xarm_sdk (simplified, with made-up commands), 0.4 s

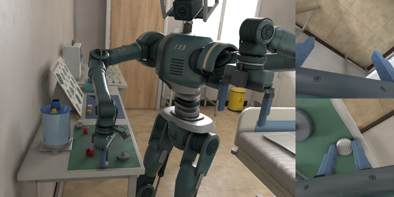R 451 63 16, 0 -1 -100, 71 71 -1, 29. L 279 473 327, 1 1 -100, -1 100 1, 110. Base. Camera 861 818 544, -59 -75 -30, -80 60 8
right.set_servo_cartesian([450.7, 62.9, 16.3, -179.6, 0.0, 135.0])
right.set_gripper_position(226)
left.set_servo_cartesian([278.9, 472.6, 327.5, 179.7, 0.3, -179.5])
left.set_gripper_position(850)
base.move(0.0, 0.0, 0.0)

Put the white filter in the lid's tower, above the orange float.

right.set_servo_cartesian([450.9, 63.2, 69.7, -179.6, 0.1, 135.0])
right.set_gripper_position(186)
left.set_servo_cartesian([278.7, 472.4, 327.6, 179.7, 0.3, -179.5])
base.move(-0.1, 0.0, 0.0)
